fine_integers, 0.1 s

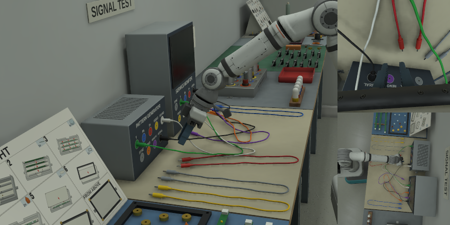R 645 -5 70, 50 10 -86, -20 98 0, 23. Camera 380 1316 631, 21 -92 -33, -98 -20 -7
64518,-523,6989,-2666,25974,722,2331

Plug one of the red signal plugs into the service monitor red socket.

63328,749,5266,-3233,25919,877,2331
